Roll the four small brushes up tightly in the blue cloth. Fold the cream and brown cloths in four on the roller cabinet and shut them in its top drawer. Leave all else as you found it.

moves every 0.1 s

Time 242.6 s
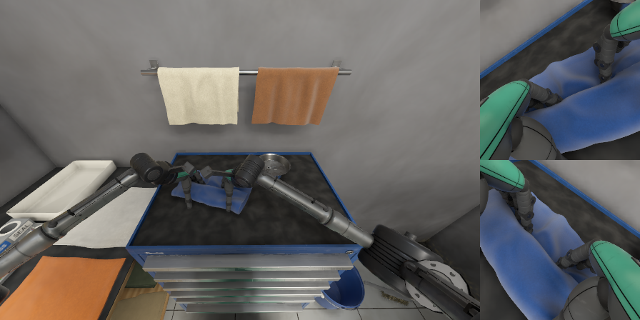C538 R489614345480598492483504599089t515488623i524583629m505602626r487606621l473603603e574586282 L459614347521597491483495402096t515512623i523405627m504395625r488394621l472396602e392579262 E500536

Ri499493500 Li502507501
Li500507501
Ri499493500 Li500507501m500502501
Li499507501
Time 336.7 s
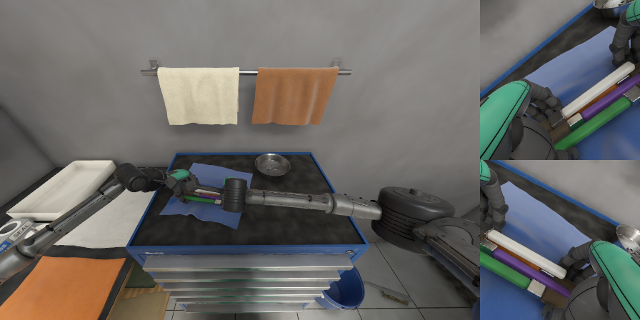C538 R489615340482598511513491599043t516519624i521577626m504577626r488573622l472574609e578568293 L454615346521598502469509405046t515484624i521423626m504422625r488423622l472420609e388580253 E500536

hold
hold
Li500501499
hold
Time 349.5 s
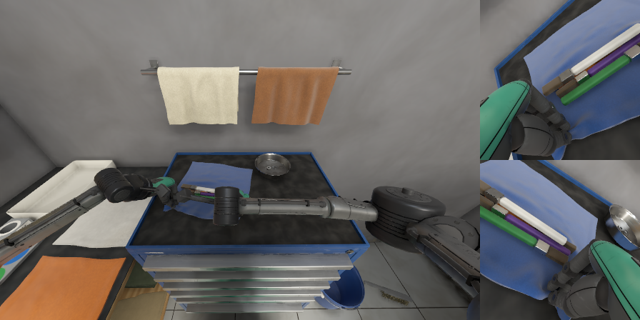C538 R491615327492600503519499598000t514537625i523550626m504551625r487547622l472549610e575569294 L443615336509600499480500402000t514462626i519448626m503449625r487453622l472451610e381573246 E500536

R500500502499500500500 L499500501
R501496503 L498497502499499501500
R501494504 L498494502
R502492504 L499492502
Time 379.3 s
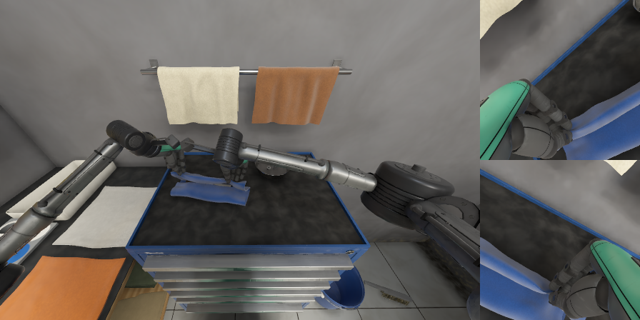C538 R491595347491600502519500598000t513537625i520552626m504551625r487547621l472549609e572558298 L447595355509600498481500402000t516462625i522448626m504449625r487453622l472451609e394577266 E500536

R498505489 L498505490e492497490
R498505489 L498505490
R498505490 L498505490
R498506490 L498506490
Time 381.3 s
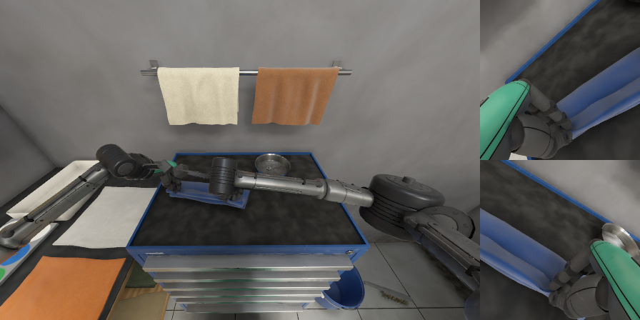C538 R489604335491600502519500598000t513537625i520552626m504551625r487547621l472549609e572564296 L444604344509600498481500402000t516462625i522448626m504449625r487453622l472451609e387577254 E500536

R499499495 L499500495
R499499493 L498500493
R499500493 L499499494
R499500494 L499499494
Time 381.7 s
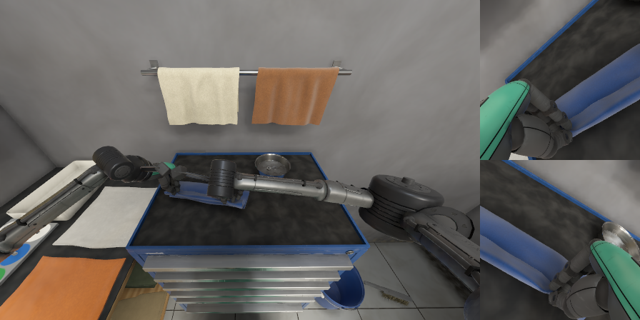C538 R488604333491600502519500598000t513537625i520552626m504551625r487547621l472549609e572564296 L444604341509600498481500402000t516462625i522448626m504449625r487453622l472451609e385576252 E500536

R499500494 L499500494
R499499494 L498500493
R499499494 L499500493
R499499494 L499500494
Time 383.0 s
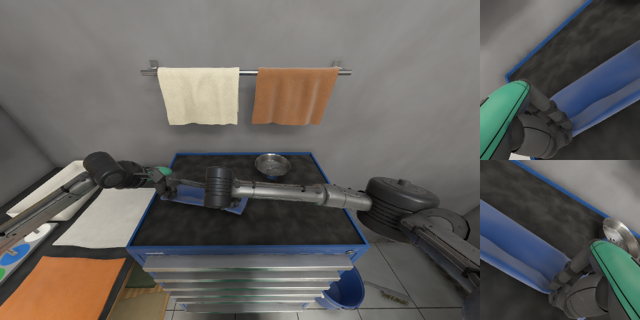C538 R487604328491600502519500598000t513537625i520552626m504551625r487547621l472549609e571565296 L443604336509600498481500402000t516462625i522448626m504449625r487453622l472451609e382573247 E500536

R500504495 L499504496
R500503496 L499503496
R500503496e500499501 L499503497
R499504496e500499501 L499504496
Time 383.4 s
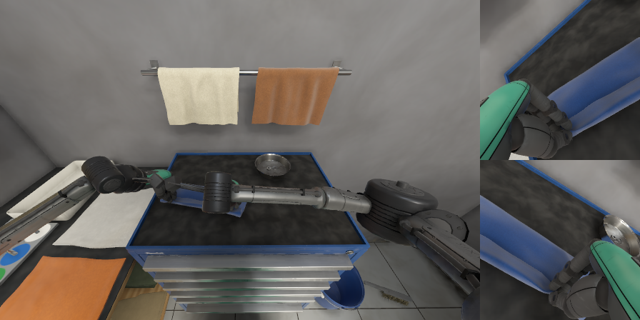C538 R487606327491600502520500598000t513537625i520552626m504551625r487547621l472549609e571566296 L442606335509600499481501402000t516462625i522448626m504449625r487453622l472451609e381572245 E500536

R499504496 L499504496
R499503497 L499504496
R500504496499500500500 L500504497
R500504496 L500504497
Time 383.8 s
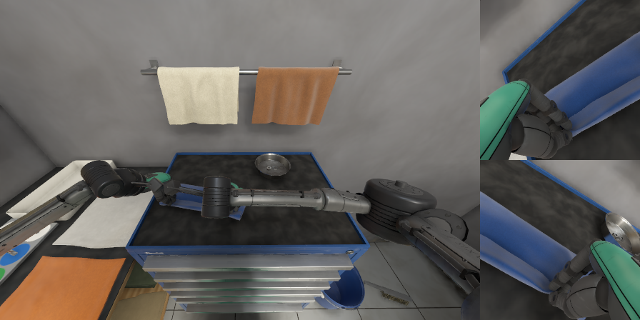C538 R487607325492600502520500598000t513537625i520552626m504551625r487547621l472549609e571566296 L442608333509600499481500402000t516462625i522448626m504449625r487453622l472451609e381572244 E500536

R500505497 L500504497
R500505498 L499505497
R500505497 L499505497
R499504497 L499504498
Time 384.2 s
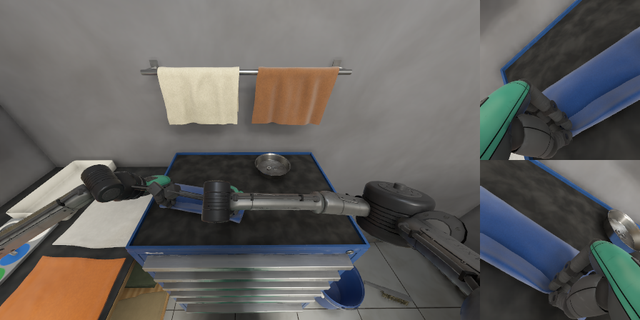C538 R487609324492600501520501598000t513537625i520552626m504551625r487547621l472549609e571567295 L442610332509600499480500402000t516462625i522448626m504449625r487453622l472451609e380571242 E500536

R499504497 L500504498
R499504497 L500504497
R500504497 L500505497
R500504497 L499504498
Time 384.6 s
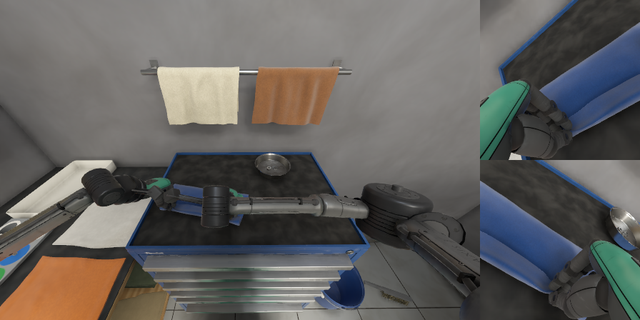C538 R486611323492600501520500598000t513537625i520552626m504551625r487547621l472549609e571568295 L442611331509600499480500402000t516462625i522448626m504449625r487453622l472451609e380571241 E500536

R500503498
L499501499
hold
hold
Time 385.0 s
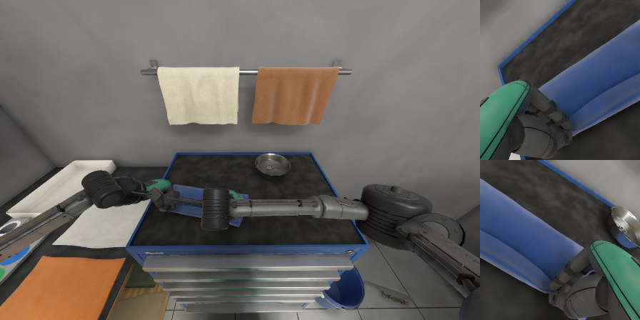C538 R486612322492600501520501598000t513537625i520552626m504551625r487547621l472549609e571569294 L442612331509600499480500402000t516462625i522448626m504449625r487453622l472451609e380571241 E500536

hold
Rt504523491i500487495m500496498r500502501l500501500 Lt501479492i498512495m500504498r500499500l500499500
Rt503511496i501497498m500503499r500508501l499505500 Lt500491496i499501499m500497499r500492500l499494500
Rt502497499i501508500m500510500r499514501l499514500 Lt499504499i499492499m500490500r500486500l499483501
Rt501492499i500512500m500511500r500512500l500516500 Lt499510500i499488500m500489500r500488500l500486500
Rt501490500i500514500m500511501r501507499 Lt499512500i500486500m500489500r500492500
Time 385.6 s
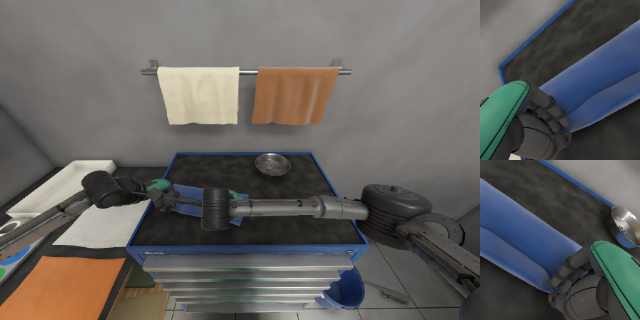C538 R486612322492600501520501598008t515536624i521559626m504559625r487558622l471561609e571569294 L442612331509600499480500402008t515464624i521441626m504441625r487441622l471438610e380571241 E500536

Ri500507499m500505500r501506499l501506500 Lt500508501i500493500m500495501r500494500l501496499
Rt500497500i500501499m500502500r500505500 Lt500502500i500499499m500498500
hold
hold
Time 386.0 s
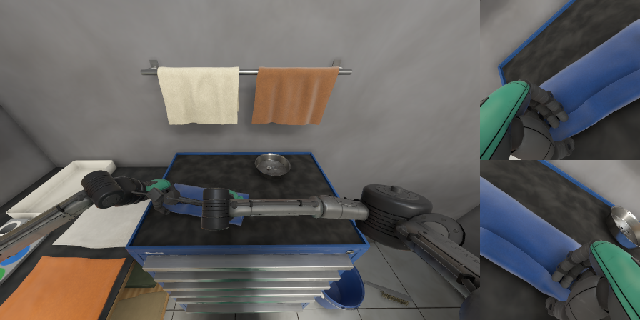C538 R486612322492600501520501598021t515529624i521565625m504564625r488565622l472566609e571569294 L442612331509600499481500402021t515471624i521435625m504435625r487435622l472434609e379571241 E500536

hold
hold
hold
R500497499 L500496499
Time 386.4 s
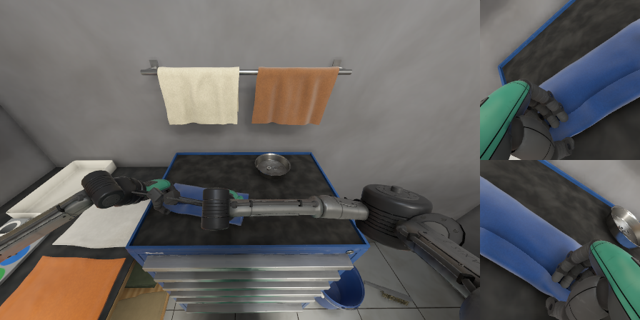C538 R486612322492600501520501598020t515529624i521564625m504564625r487565622l472566609e571569294 L442612331509600499481500402021t515471624i521435625m504435625r487435622l472434609e380571241 E500536

R500493498 L500493498
R499491497501500500500 L500491497
R499491497 L500492497
R499491498 L500491497
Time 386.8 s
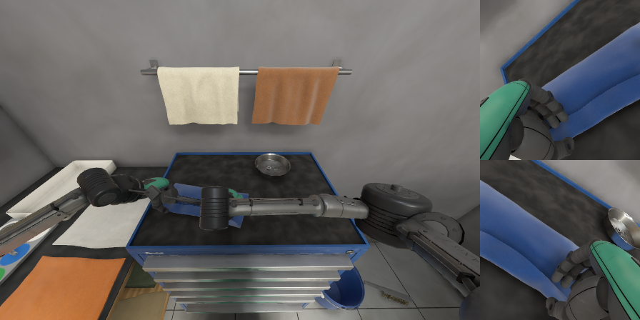C538 R486609321492600502520500598020t515529624i521564625m504564625r487565622l472566609e570568295 L442609330509600499480501402021t515471624i521435625m504435625r487435622l472434609e379569241 E500536

R500491499 L500491498
R500490499 L500490498
R500489499 L500489498
R500488498 L500488499
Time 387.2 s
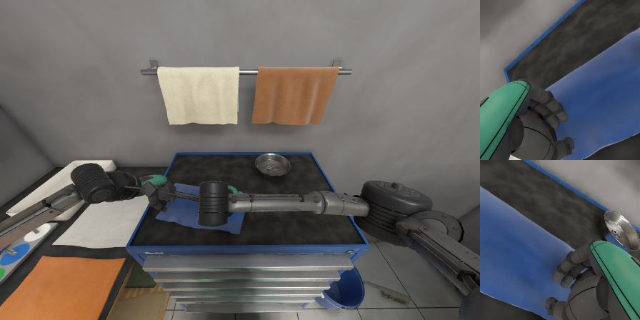C538 R486605321492600502520500598020t515529624i521564625m504564625r487565622l472566609e570567295 L441605329509600499481501402021t515471624i521435625m504435625r487435622l472434609e378568241 E500536

R500488498e500493503 L500487499
R500488499 L500487499
R500489500 L500488499
R500493500 L500493500
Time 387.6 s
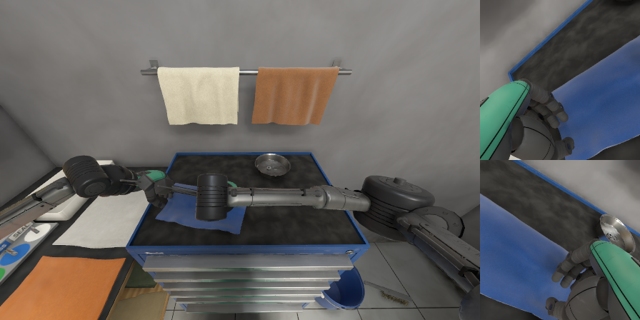C538 R486601321491600502520500598020t515529624i521564625m504564625r487565622l472566609e570565296 L442600329509600499481501402021t515471624i521435625m504435625r487435622l472434609e377566241 E500536

R500497500
hold
hold
R508501506499494504500t500494500i500506500m500506500r500506500l500507500
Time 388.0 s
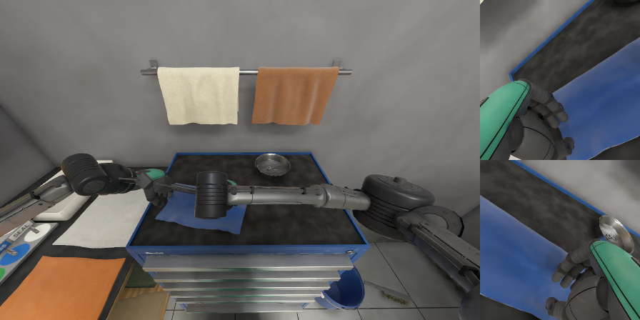C538 R486600321491600502519500598021t515529624i521565625m504565625r487565622l472567609e569564297 L442600329509600499481500402021t515471624i521435625m504435625r487435622l472434609e377566242 E500536

R515501512498488507500t500488500i500512500m500512500r500510500l500512500
R521502516497485509500t500484500i500517500m500514500r500516500l500515500
R521502515497484509500t500482500i500518500m500516500r500513501l500517499
R520502515497484509500t500482500i500518500m500518500r500518500l501514498
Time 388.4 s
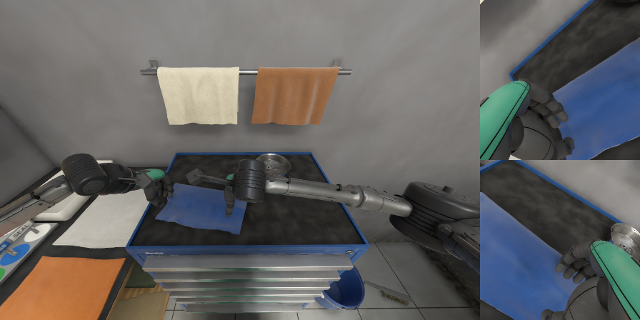C538 R493601326480598495498505600058t515510624i521584625m504582625r487582622l472586609e585564291 L441600329509600499481500402021t515471624i521435625m504435625r487435622l472434609e377566242 E500536

R519502515497485509500t500482500i500514500m500519500r500517500l500513497
R518502516497485509500t500487500i500512500m500514500r500516499l500509497
R519502516497485510500r500509499
R520502516497485510500l500504498
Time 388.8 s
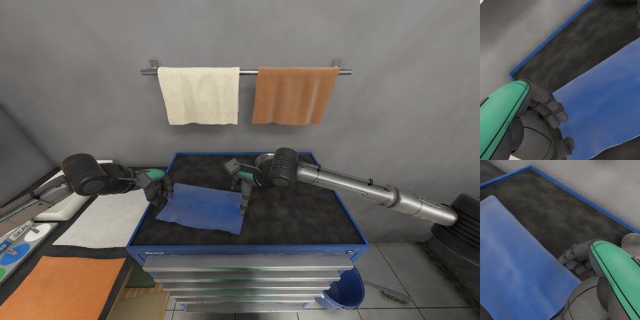C538 R500601332470594486476507597089t515495624i521599625m504599625r487599622l472597606e598563283 L442600329509600499481501402021t515471624i521435625m504435625r487435622l472434609e377566242 E500536

R520503516496485509500
R519502516497485509500
R519502516497486509500
R519502517497486509500
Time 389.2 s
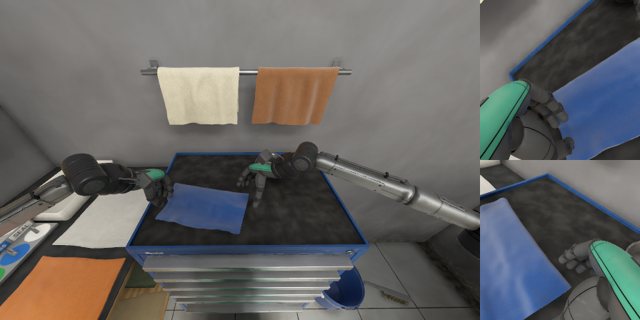C538 R508602338462589475456507589090t515494624i521599625m504599625r487600621l472599605e605562278 L441600329509600499481500402021t515471624i521435625m504435625r487435622l472434609e377566242 E500536

R519503517497485509500
R518503517497485510500
R518503516497485509500
R518502516497485509500
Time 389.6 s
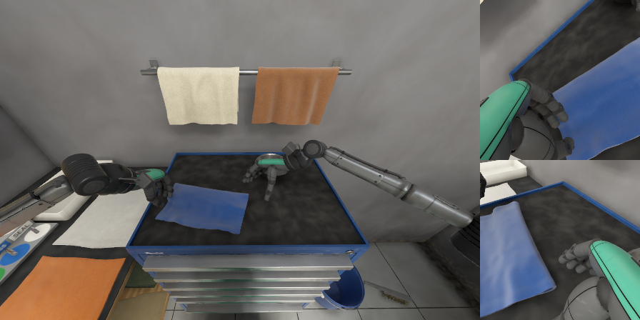C538 R515603345458582462438503578090t515494624i521599625m504599625r487600621l472599605e603564278 L441600329509600499481500402021t515471624i521435625m504435625r487435622l472434609e377566242 E500536

R517501515498486508500
R511501510499491506500e491502507
hold
R500500500500499500500 L500499499
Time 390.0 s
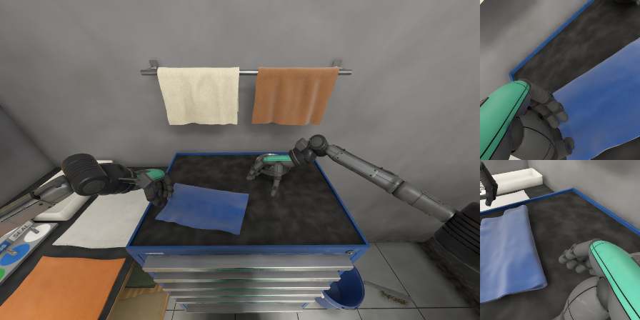C538 R519603348456579457429500571090t515494624i521599625m504599625r487600621l472599605e600566280 L442600329509600499481500402021t515471624i521435625m504435625r487435622l472434609e377566242 E500536

hold
hold
L500500500
hold
R497499497501503499500t500506500i500494500m500494500r500494500 L501501500t500506500i500494500m500494500r500494500l501493500
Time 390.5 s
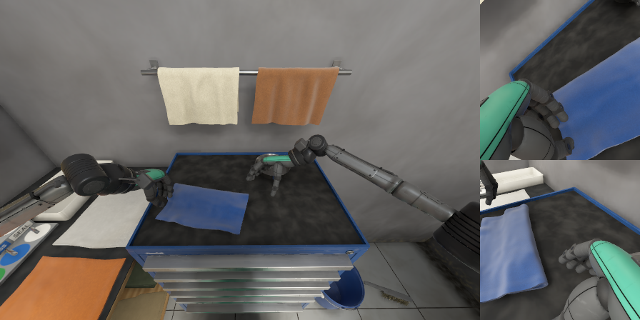C538 R519603348457579456429500571090t515494624i521599625m504599625r487600621l472599605e600566281 L441600329509600499481500402021t515471624i521435625m504435625r487435622l472434609e377566242 E500536

R492498493503509496500t500511500i500489500m500489500r500488500l500495502 L502502499
R487498489504514494500t500512500i500489500m500488500r500487500 L503502499500500499500l500494500
R485497487505516493500t500511500i500489500m500488500r500487500l500495502 L504502499501501498500r500498500l500498500
R484497487504515493500t500511500i500488500m500488500r500488500l500493503 L504502499501501498500
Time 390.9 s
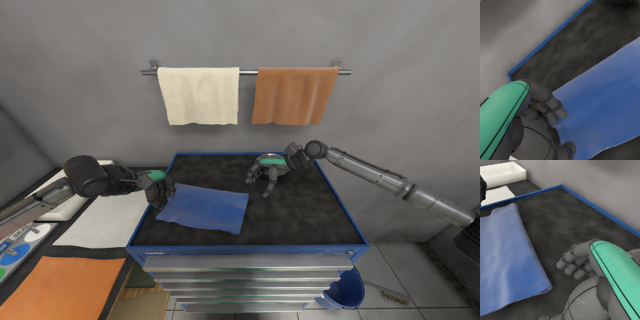C538 R514603345456584467442501581064t515507624i521587626m504586625r487586621l472595607e605563277 L443601328510599499480501402032t515477624i521429625m504430625r487429622l472427609e377567241 E500536

R484497487504515493500t500511500i500488500m500488500r500488500l500488502 L503503499501501498500
R484498488504515493500t500510500i500488500m500489500r500489500l500484502 L503503500501501498500
R485498488505516493500t500509500i500495500m500495500r500495500l500487500 L503503500
R484498488505516493500t500502500i500496500m500496500r500497500l500495500 L504503499501501499500
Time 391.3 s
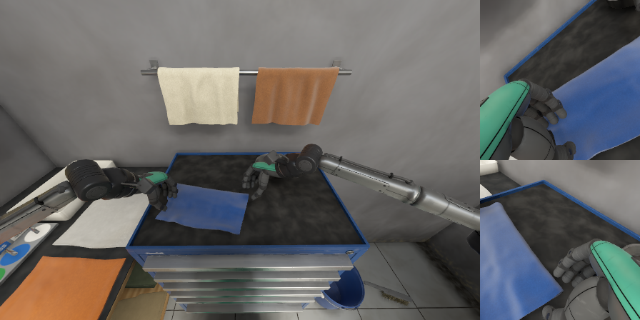C538 R508603340460590481460501592038t515519625i521572626m504573625r487572621l472578609e606561277 L444602328512599500479503402032t515477624i521429625m504429625r487429622l473427609e378567241 E500536

R484497488505515493500t500503500r500499500l500495500 L504503499501501499500
R484497489505515493500i500497500 L504503499501502498500
R484498489505516493500t501508498i500495499m500498499e484503514 L504503499
R484498489504516493500t500502500i500499500m500499500e480505516 L503503499501501498500
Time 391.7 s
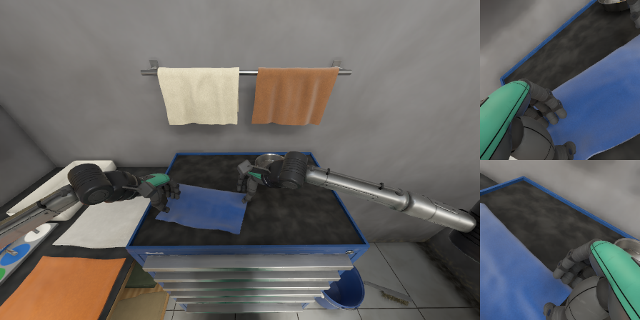C538 R502602336467594496481498598032t515523624i521569625m504571625r487572621l472573609e602562281 L446603328514599501477504403032t515477624i521429625m504429625r487429622l473427609e378568240 E500536

R484497489505516493500i500501500m500500501e475506518 L504503499501501498500
R483498489505515493500t500497501m500501501 L504502500501501498500
R483499489505515493500 L504502500
R484500489503513494500 L503503499501501498500
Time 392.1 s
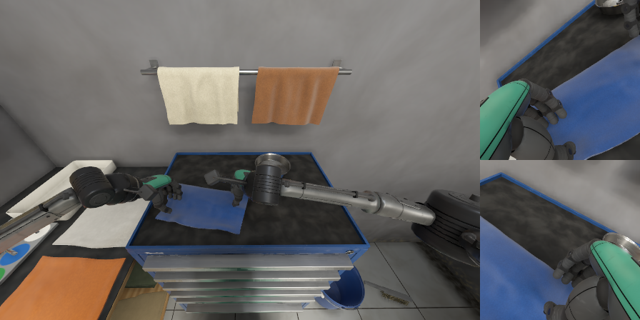C538 R496601332476597508502492600032t515523625i521570625m504571626r487572621l472573609e591565288 L447604328516599502476506403032t515477624i521429625m504429625r487429622l473427609e378568239 E500536

R486502489502509496500 L504503499
R487505490501505497500 L504503499501501498500
R488507490 L504502499501501498500
R488508490 L504503499
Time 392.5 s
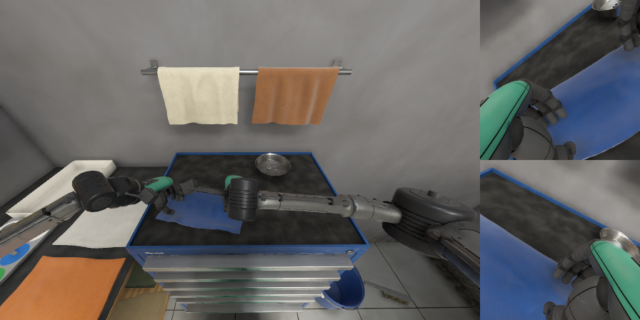C538 R491603328481597512511490599033t515523625i521570625m504571626r487572621l472573609e582568291 L449606327519598503475508404032t515477624i521429625m504429625r487429622l473427609e378569238 E500536

R488508490500500500500 L504503500501501499500
R488508490 L504503500501501499500
R488508490 L503503499501501498500
R491506492 L503502499
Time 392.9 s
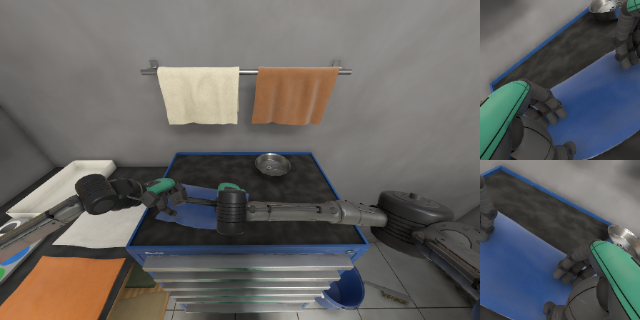C538 R486606324481597512511490599033t515523625i521570625m504571626r487572621l472573609e577570292 L451607327521598504474509404032t515477624i521429625m504429625r487429622l473427609e378570238 E500536

R495503496 L501501499500501499500
hold
hold
hold
